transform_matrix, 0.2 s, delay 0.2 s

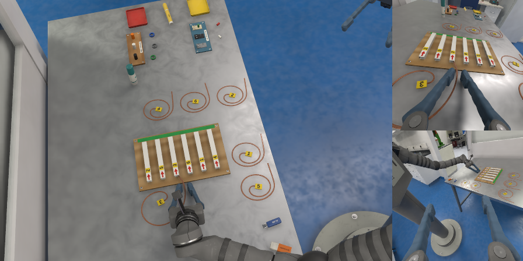R 349 -306 286, 17 89 -43, 98 -21 -6, 124. L 716 264 19, 45 -73 -51, -85 -52 0, 16. Camera 340 752 1326, 28 -45 -85, -91 -42 -8
right matrix: 0.144 0.976 0.165 0.349 0.406 -0.211 0.889 -0.306 0.902 -0.061 -0.427 0.286; gripper: 0.124
left matrix: 0.266 -0.852 0.450 0.716 -0.433 -0.523 -0.734 0.264 0.861 0.000 -0.508 0.019; gripper: 0.016

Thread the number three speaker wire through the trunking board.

left matrix: 0.289 -0.839 0.462 0.718 -0.434 -0.545 -0.717 0.262 0.853 0.007 -0.522 0.019; gripper: 0.000
